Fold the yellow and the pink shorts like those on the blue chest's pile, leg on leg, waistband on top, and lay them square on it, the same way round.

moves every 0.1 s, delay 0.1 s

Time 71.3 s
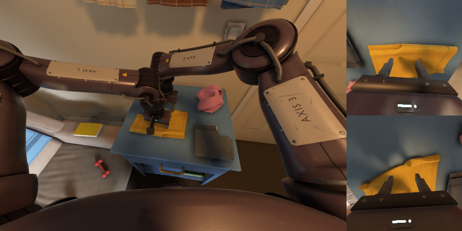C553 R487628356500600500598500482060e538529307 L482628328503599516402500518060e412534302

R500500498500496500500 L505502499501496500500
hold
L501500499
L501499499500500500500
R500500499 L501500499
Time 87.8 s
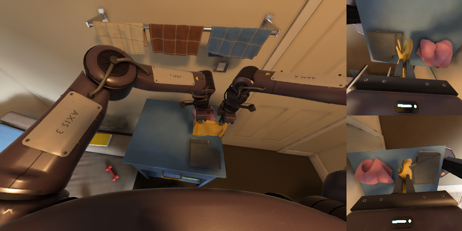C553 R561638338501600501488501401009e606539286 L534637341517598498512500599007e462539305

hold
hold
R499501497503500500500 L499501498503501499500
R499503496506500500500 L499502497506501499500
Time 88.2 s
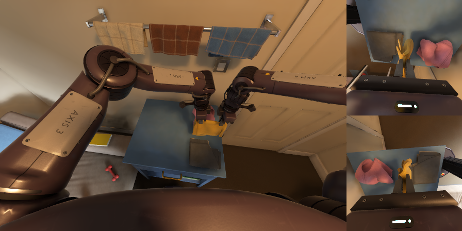C553 R561638338501600502488502401009e606539286 L534638341518598500512498599007e461539305

R499503495508501499500 L498503495508500499500
R499503495509501499500 L498503495508500499500
R499504495509500499500 L498504495508500499500
R498505495509500499500 L498505495509500499500
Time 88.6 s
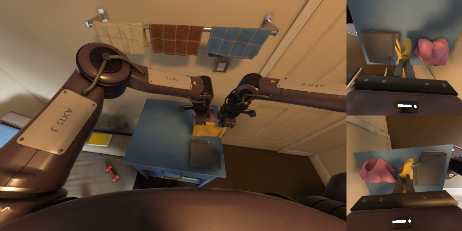C553 R561640336502599516488517402009e610541281 L534640339519597513512485598007e458538306

R498505495509500499500e508509491 L498505495510500499500
R499505495510500499500e509510489 L498505494510500499500
R499506494510500499500e508509490 L498506493510500498500
R498506493510500499500 L498506493510500498500
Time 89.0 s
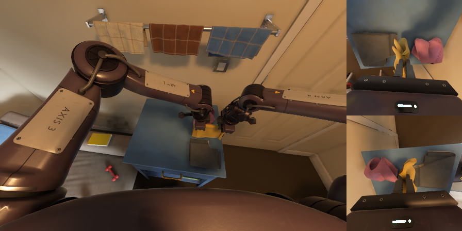C553 R561643334503596529488529405009e614545276 L534642337521594525512472595007e456537306

R498506493510500499500 L498507494510500499500e500510502
R499508493510500498500 L498507493510500499500e497517504
R499508493511500498500e508516488 L498508493510500499500e497519504
R498508493511500499500 L498508493511500499500e501516502
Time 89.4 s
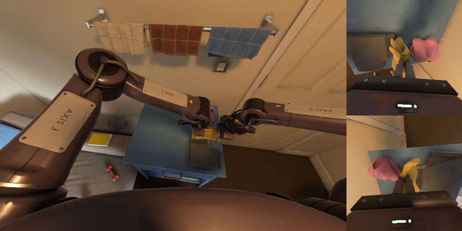C553 R560647332505590543489544411009e617550272 L533646335522589539511458590006e455543307

R498508492510500499500e508516484 L499508491510500499500e502516500
R498508492510500499500e508515484 L499508491510500499500e502517500
R498509491509500499500 L498509491509500499500e499520500
R498509491509499499500 L498509491509500499500e499523500
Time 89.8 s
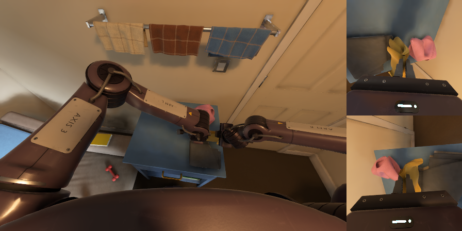C553 R560651329507583556489556418009e620556266 L533650332524582552510445583006e455550308

R497509492509499499500e505512484 L498510491509500499500e499525500
R498509492508500499500e504513486 L498510491508500499500e499524500
R498509491507500500500e502512492 L498510491507500499500e497523499
R498510491507500500500e499513499 L498510491507500499500e497524498
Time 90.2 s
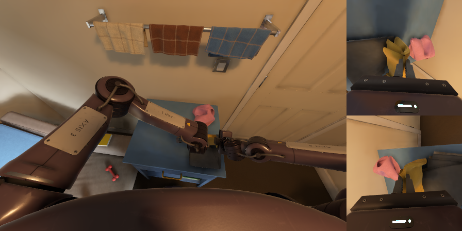C553 R559655326508576565490565425009e622561260 L533655328525575561510435575006e454561308

R498511491508500499500e496516505 L497511491507500499500e497524497
R498511491508500499500e493519510 L497511490507500499500e499521496
R498511490507500499500e491521511 L498512490506500499500e503517496
R498511490506500499500e490523510 L498512490506500499500e503515495
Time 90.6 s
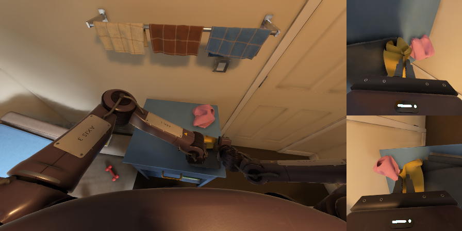C553 R559661321508569572491572431009e620569263 L532660325526568568509428569006e454570306

R498511490506500499500e490524507 L498511489506500499500e502516495
R498510490506500500500e491523504 L498511489505500499500
R498509490505500500500e492521500 L498510489504500499500
R498508490504500499500e493520497 L498509489504500500500e504510496
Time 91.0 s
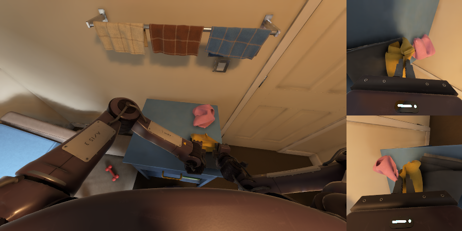C553 R559666317508563577492577437009e616579265 L532665320526563573508423563006e456575304

R498508489503500499500e494518496 L498508489503500500500e501511496
R498507489503501500500e494515496 L498507490502500500500e502510496
R497506490503500500500e495513496 L498506490502500499500e504506496
R498506490502500499500e496511495 L498506490502500499500
